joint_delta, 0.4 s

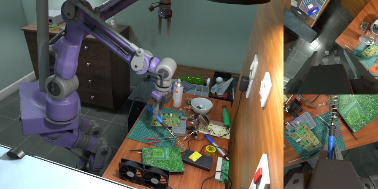R joints 46 11 113 10 90 25, 273 -475 134, -5 13 -99, -94 -33 0, 18. L joints -21 43 51 -4 81 22, 541 -34 328, 0 0 -100, 0 -100 0, 80. Torso joints 225. Camera -138 -1190 763, 36 76 -54, 91 -42 1

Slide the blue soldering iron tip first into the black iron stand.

R495500524478450506482 L500499501500500500500
